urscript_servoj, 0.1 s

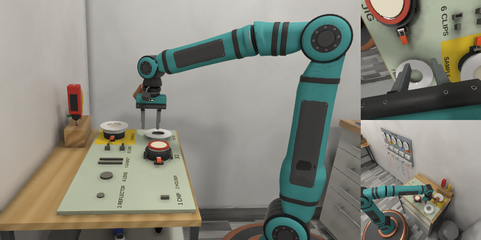R joints 14 -4 112 0 72 59, 582 -132 82, 0 0 -100, 96 29 0, 44. Camera 310 818 418, 16 -94 -30, -98 -18 6
servoj([0.2498, -0.0739, 1.9633, 0.0042, 1.2533, 1.0242])
rq_move(153)

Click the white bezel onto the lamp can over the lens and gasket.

servoj([0.3221, -0.0092, 1.9222, -0.0027, 1.2256, 0.9547])
